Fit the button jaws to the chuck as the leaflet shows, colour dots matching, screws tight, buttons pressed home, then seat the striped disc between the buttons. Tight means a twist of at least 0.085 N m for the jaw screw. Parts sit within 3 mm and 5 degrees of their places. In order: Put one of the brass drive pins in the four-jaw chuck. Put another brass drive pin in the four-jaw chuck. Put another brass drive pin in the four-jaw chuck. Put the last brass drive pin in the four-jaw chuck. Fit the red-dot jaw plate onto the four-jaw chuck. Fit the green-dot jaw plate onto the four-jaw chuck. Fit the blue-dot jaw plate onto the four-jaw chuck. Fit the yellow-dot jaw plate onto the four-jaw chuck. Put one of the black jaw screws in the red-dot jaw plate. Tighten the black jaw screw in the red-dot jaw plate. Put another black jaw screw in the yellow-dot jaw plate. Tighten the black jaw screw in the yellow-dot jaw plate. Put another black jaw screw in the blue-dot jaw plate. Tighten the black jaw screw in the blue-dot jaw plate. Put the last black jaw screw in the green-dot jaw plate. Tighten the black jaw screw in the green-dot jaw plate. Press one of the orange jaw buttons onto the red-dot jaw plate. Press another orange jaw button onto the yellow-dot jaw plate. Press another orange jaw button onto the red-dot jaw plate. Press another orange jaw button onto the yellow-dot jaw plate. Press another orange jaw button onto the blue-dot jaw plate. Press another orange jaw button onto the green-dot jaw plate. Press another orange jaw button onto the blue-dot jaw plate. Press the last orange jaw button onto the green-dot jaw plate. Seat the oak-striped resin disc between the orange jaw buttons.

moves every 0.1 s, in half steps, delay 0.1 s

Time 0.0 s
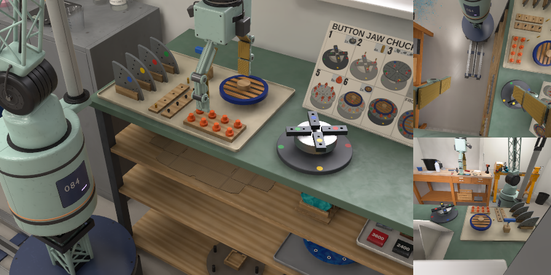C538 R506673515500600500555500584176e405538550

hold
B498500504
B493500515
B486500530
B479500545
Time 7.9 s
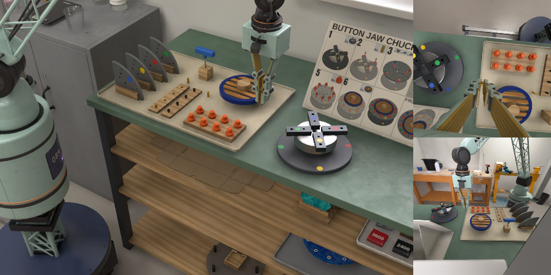C538 R539723585498600501420498560006e441572587

R604484441498504494500
R604484441498504494500
R604482439499504496500
R604484439499504496500
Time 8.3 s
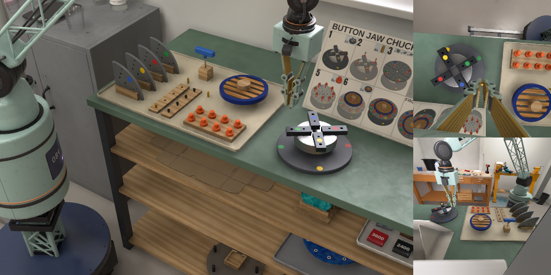C538 R560719573498600501421498562006e453583580

R604484441499504496500
R602486441498504494500
R599488445498504494500
R586502449497504497500
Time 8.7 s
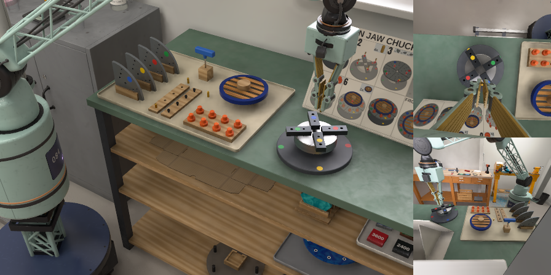C538 R580715562498600501423498564006e466600574

R567524460
R543544477499502496500
R522544490
R509532497
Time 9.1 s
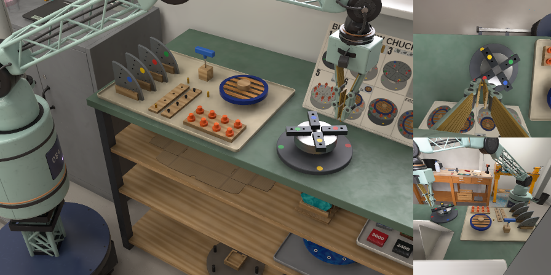C538 R592720555498600500424499565006e477619569

R502518499
hold
hold
hold
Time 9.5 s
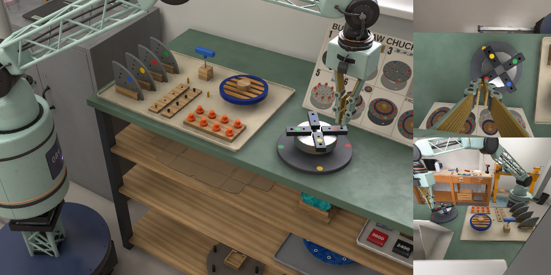C538 R593723554500600500424500565006e477619569

hold
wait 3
R502510499
R501520497
R499524498
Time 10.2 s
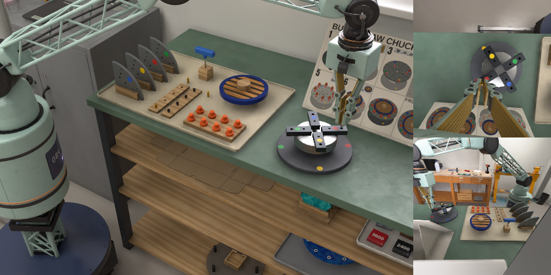C538 R593723554500600500424500565006e477620569

R500518500
hold
R500504500
hold
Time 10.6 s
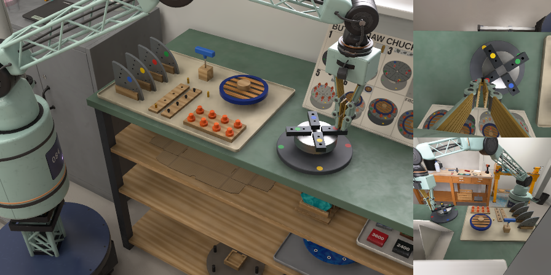C538 R593727554500600500424500565006e478621569

hold
R500502500500500500514
hold
hold
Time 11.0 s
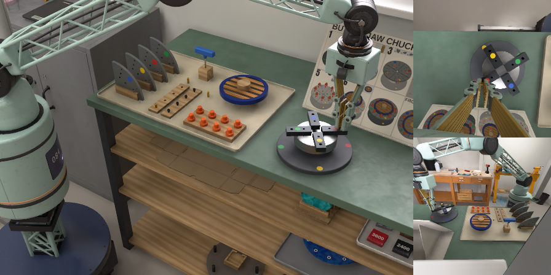C538 R593727554500600500424500565008e478620569

hold
R500488500
R500468500
R490450508500502500500
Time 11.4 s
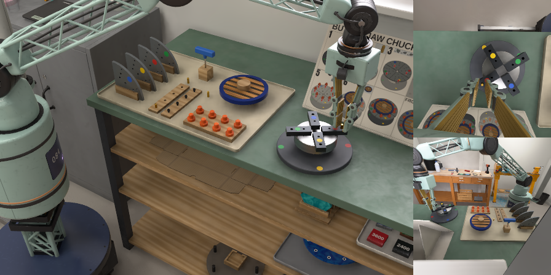C538 R593727554500600500424500565020e478620569

R475444519500504500500
R454458537500506500500
R434478553500510500500
R415498567501512502500
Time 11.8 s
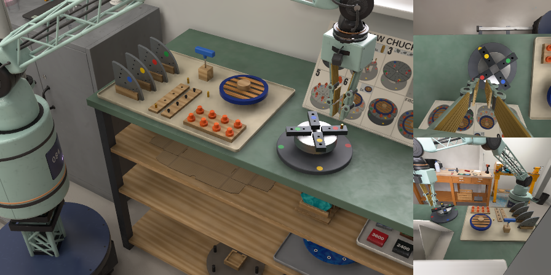C538 R588717558501600500426501567020e472610571

R408504572501514502500
R407506572501514502500
R407506572501514504500
R408506572501514504500
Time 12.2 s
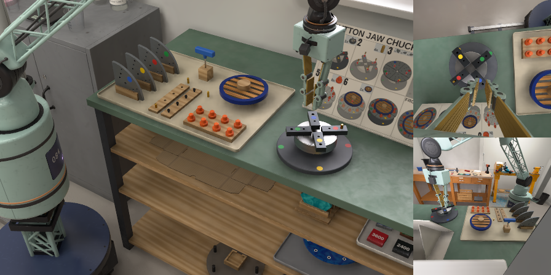C538 R570718572502600500433502574020e459590579

R408508572501514504500
R408508572501514504500
R408508572502514506500
R407508572502514506500
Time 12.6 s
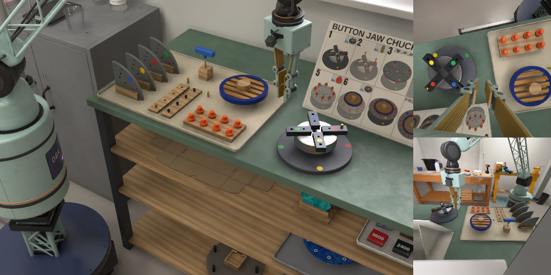C538 R551720586502600499440502580020e446577587

R407508572502512506500
R408508572501512504500
R409508574501514504500
R409508574501514504500
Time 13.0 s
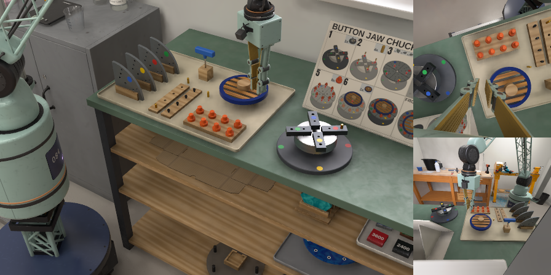C538 R532722600502600499448502586020e435567595

R408510572504514505500
R408510572504514505500
R408508572504514505500
R412516570501512504500
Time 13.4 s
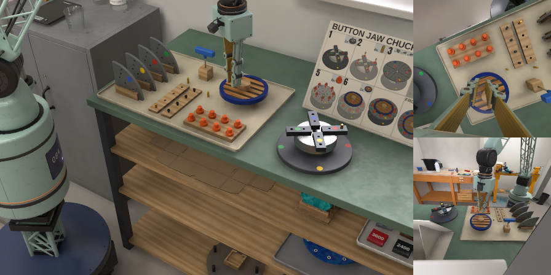C538 R512724615502600499458501591020e425560602

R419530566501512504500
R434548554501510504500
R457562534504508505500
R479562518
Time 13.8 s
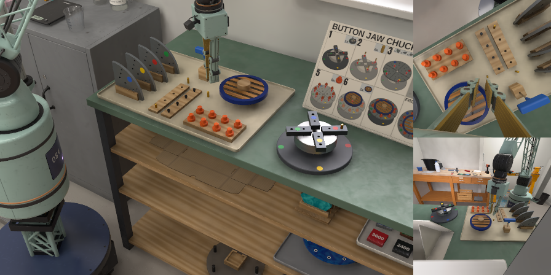C538 R495730628502600498465502594020e418557610

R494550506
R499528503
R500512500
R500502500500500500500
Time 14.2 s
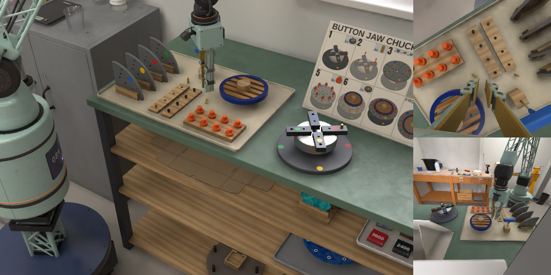C538 R492740630500600500467500594020e424561612

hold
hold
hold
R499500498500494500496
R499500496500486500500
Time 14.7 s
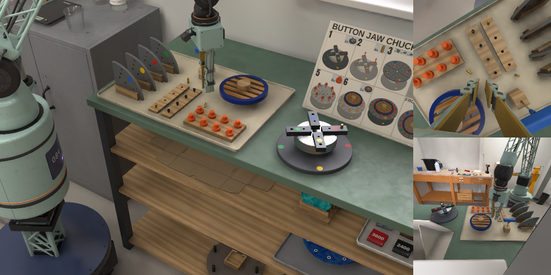C538 R492740630500600500467500594020e424561612

R499498492500476500500
R499498490500468500500
R498498488500464500500
R498498488500462500500
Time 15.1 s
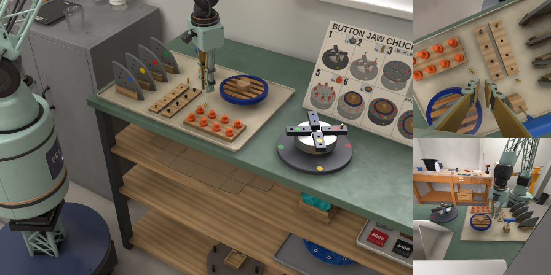C538 R492740629500600500453500588016e424561611

R498496488500462500500
R498496488500462500500
R498498488500462500500
R500498487500462500500
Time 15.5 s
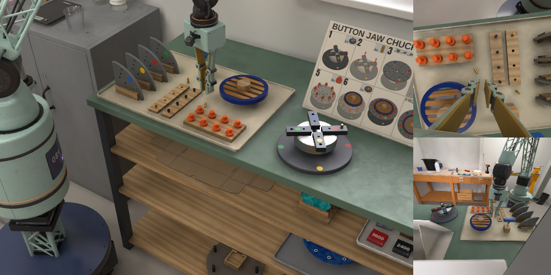C538 R492739626500600500431500572016e423560610

R500498487500462500500
R498498488500462500500
R498498488500462500500
R498496488500464500500
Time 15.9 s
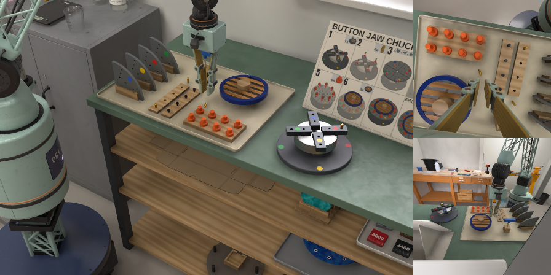C538 R492739624500600500414500550016e423560608

R498498488498466501500
R497498491498468501500
R497502492500474500500
R498506494500480500500
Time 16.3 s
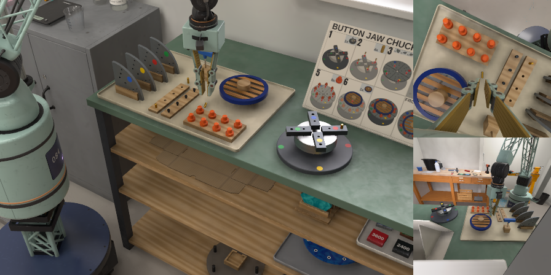C538 R491739622500600500404500527016e423559607

R501516496500488500500
R499522498
R499516498
hold
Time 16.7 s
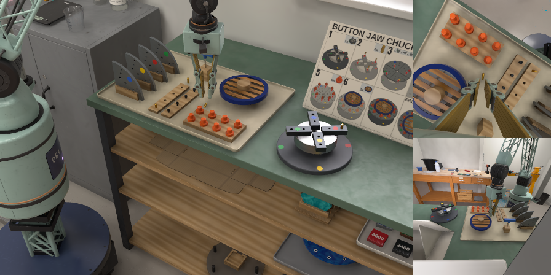C538 R491741621500600500402500517016e424560607

R500500500
hold
R500502500
R500506500
R500510500
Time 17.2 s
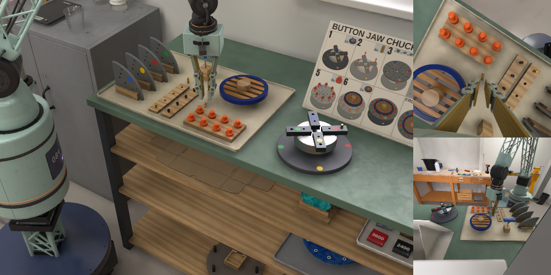C538 R491742621500600500402500518016e425561607

R500512500
R500512500
R500512500
R500512500
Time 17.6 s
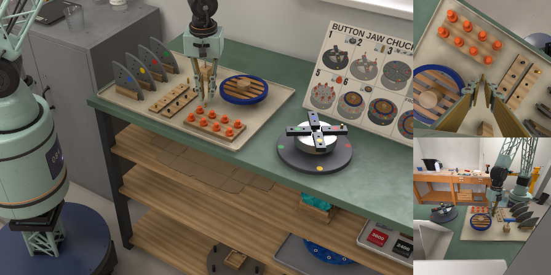C538 R491744621500600500402500518016e427562607

R500512500
R501512502
R501512502
R500508500
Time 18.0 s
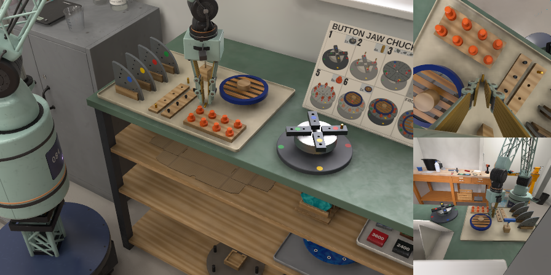C538 R491747621500600500402500518016e428563607

hold
hold
hold
R500502500500500500484
hold
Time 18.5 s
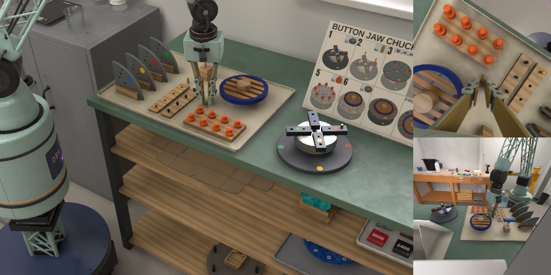C538 R491748621500600500402500518016e429564608

hold
hold
R500498500
R500482500
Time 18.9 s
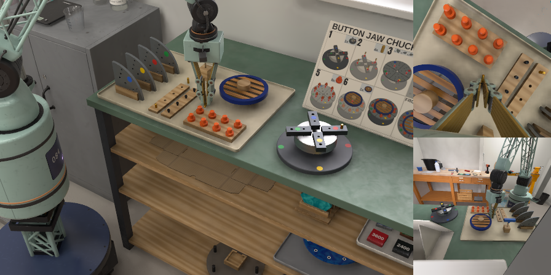C538 R491748621500600500402500518006e429564608

R502460499
R509434490504500499500
R520420478509502497500
R537430455521504493500
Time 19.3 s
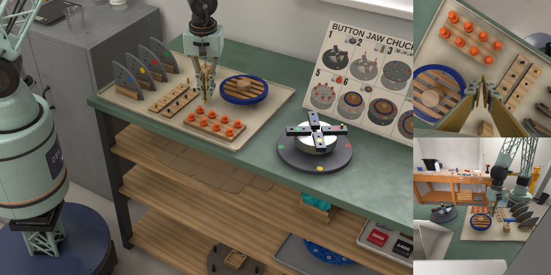C538 R492741620501600501402501518006e424560606

R551450440530506490500
R563472430536508488500
R566482427535508486500
R569490423537508483500
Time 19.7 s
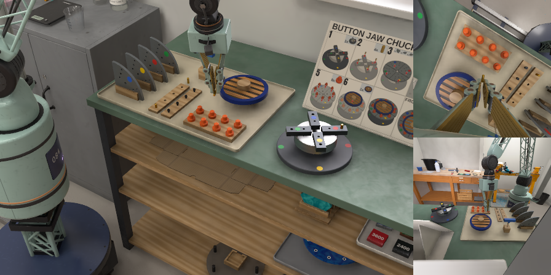C538 R501729610507598518402503522006e420556591

R568490421537508483500
R570486421538510481500
R570486421538510481500
R570488421538510481500
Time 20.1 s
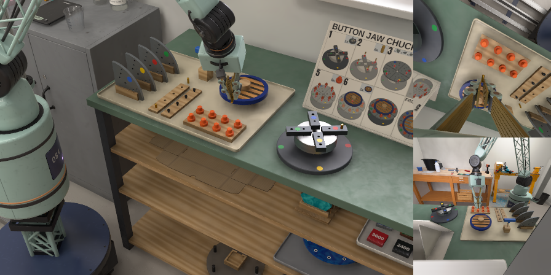C538 R515726595517590541404505528006e425560572

R568488421538508483500
R569488423538510483500
R571488423538510483500
R570490421538510481500
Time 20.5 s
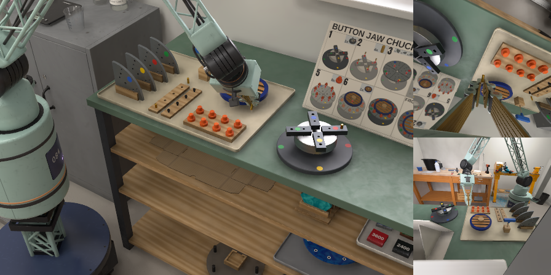C538 R529723579528575560406507535006e433570553

R568490421538510481500
R568488421540512480500
R569488423540512482500
R568488421540510482500
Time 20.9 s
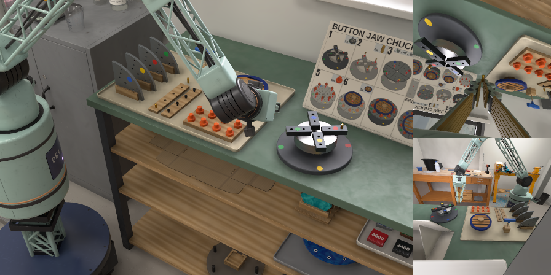C538 R543720563538554575409507541006e442585534

R568488421540510482500
R568490421542512481500
R569490423542514481500
R564494427540512482500
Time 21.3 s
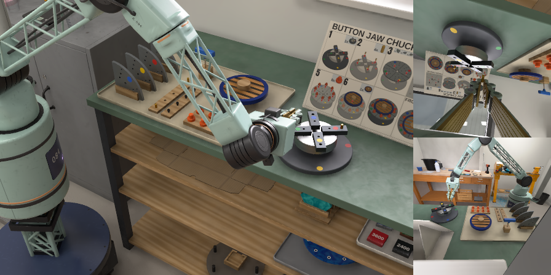C538 R557717548546530583412504547006e450604518

R557498434535512484500
R546518448529510486500
R533538466522510490500
R517548481514508493500
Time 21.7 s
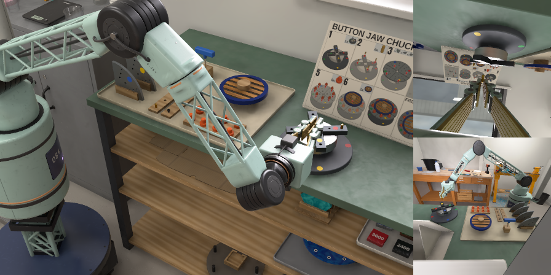C538 R569717534552507585414501552006e457625507

R506542494
R500526500
hold
hold
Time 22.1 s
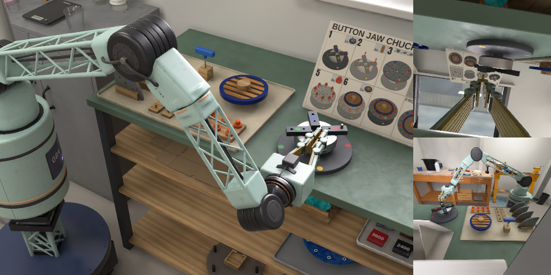C538 R572724532555499584416501555006e460636504

hold
hold
R501504502
R501510502
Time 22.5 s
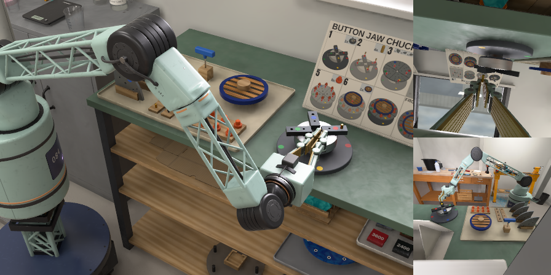C538 R571725532555500584416500555006e460635504

R500512500
R500512500
R500512500
R501514502
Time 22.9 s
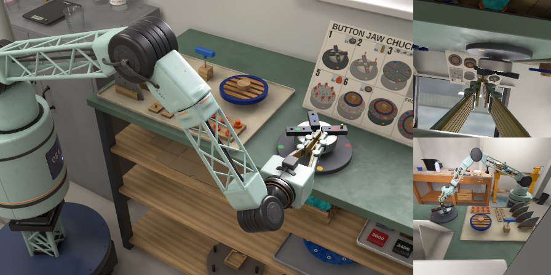C538 R572727532555500584416500555006e461637504

R500514500
R500510500
hold
hold
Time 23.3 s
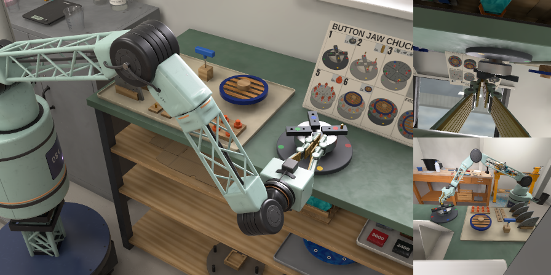C538 R572729532555500584416500555006e462639503

R500500500500500500500
hold
hold
hold
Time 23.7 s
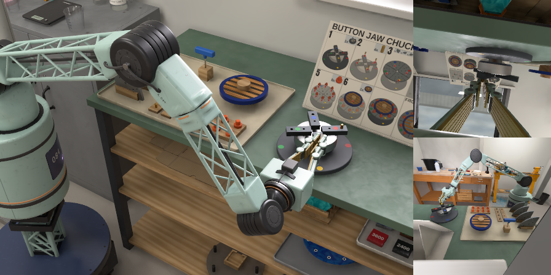C538 R572729532555499584416500555006e462639503

R500500500500500500514
hold
hold
hold
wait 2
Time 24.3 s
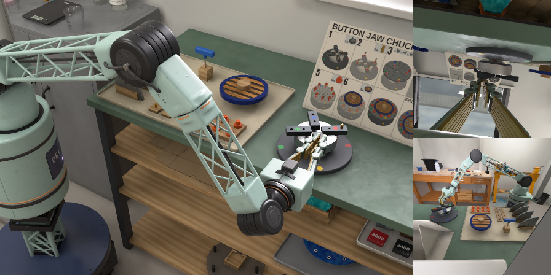C538 R572729532555499584416500555007e462639503

hold
hold
R499500498
R490502484
R479502469499500503500
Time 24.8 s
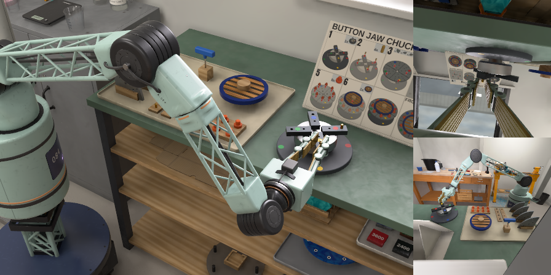C538 R572729532555499584416500555021e462639503

R458502459497500503500
R443498465492498503500
R430500493485496505500
R423498529476492510500
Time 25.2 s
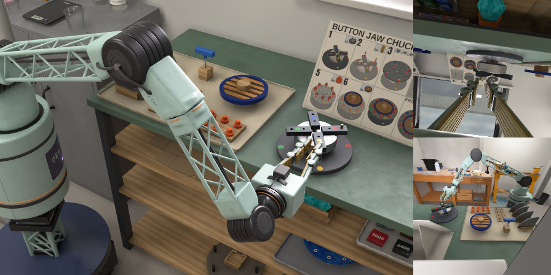C538 R564729525555502583417501555021e457636498

R417496560469490515500
R414496570465490516500
R411498573465488516500
R410496576463486517500
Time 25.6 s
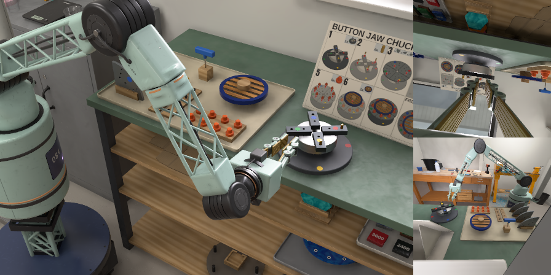C538 R548729533553520583415504553021e449615504

R410498576464486519500
R410496577464486519500
R412498575464488519500
R412496575464486519500
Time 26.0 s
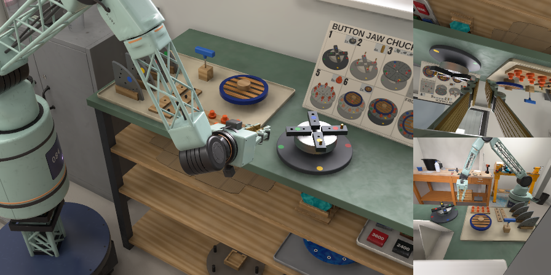C538 R529729548546543578413508548021e439592517

R412496575464486519500
R413498574464488519500
R412498575464488519500
R410496576465488521500
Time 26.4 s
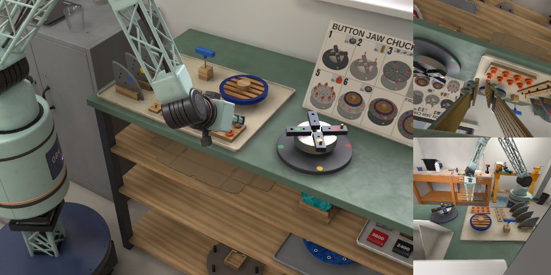C538 R511728563537564567409510541021e428572535

R411496573467490520500
R412496575466490518500
R412498575466490518500
R412496575466490518500
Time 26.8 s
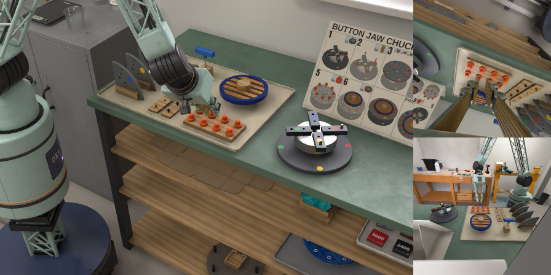C538 R493728577527581552407509535021e415557555

R415496572466490518500
R416496569468490517500
R422498567470492517500
R425498564472492516500
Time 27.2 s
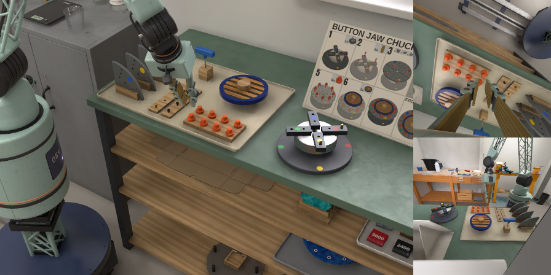C538 R475727591517593533404507528021e402547574

R429500563474492515500
R430502560475492515500
R433504557475494515500
R437520551477494512500
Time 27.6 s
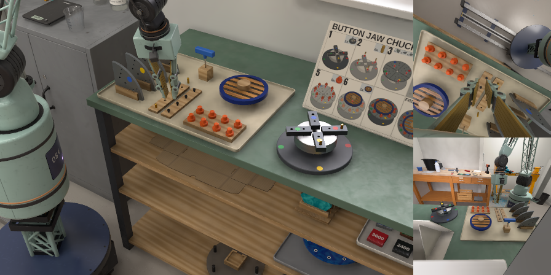C538 R460727603507599515403504523021e393543589

R444544547481494511500
R461564535488496508500
R479570518494498506500
R493560504
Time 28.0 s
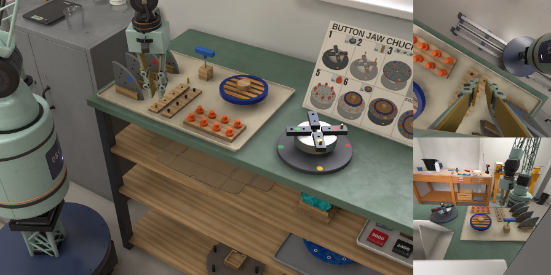C538 R449735612501600500402501519021e397545601

R499546503
R498522501
R498508501
R498500501
